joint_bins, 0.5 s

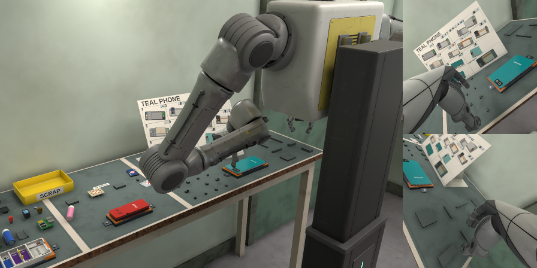R joints -10 88 -43 101 -58 5 126, 385 -488 93, -1 -1 -100, 92 38 -1, 48, tips 13 19 134, 26 83 136, 7 82 136, -11 44 71. L joints 21 27 -87 130 -16 -98 85, 346 10 115, 1 -4 -100, -99 13 -1, 50, tips 11 -6 134, 16 -97 135, 7 -47 80, -10 -43 71. Torso joints 899. Base. Camera -518 901 697, 69 -62 -37, -66 -75 2

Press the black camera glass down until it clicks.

128 128 128 128 128 128 128 118 128 128 128 128 128 128 128 128 128 128 128 128 127 146 123 149 127 127 118 131 128 128 128 128 127 128 128 128 128 128 128 128 128 128 128 128
